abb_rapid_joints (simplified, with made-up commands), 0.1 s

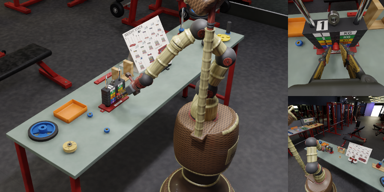R joints -35 -23 55 111 -91 27 -58, 514 192 78, 70 -5 -71, -8 -100 -1, 36. Torso joints 94. Base. Camera -687 1802 1463, 44 -69 -57, -84 -54 1
MoveAbsJ [-35.4,-22.6,54.6,110.6,-90.9,26.6,-58.1], v10, fine, tool0;
g_MoveTo 35.9;
Set_torso [93.9];
Set_base [0.0,0.0,0.0];

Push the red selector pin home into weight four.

MoveAbsJ [-37.0,-22.8,49.2,114.8,-85.1,27.4,-62.3], v300, fine, tool0;
g_MoveTo 35.7;
